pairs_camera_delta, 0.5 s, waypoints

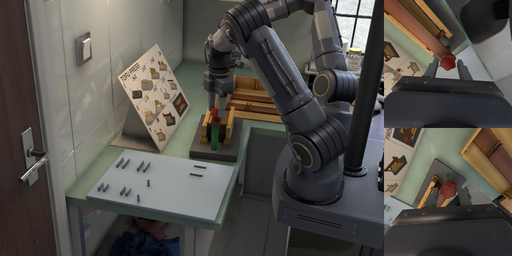R 118 -165 1726, -3 90 44, 88 -19 44, 46. L 80 -58 1510, -3 89 45, 52 40 -76, 47. Base. Camera 1598, 3 -89 -45

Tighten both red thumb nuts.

R: position x=+1 y=+0 z=+0 rotation rx=-0.1 ry=+0.0 rz=+0.0 grip=-17 | L: position x=+1 y=+0 z=+0 rotation rx=-0.1 ry=+0.0 rz=+0.0 grip=-17 | base forward=+0 left=+0 turn_left=+0.0
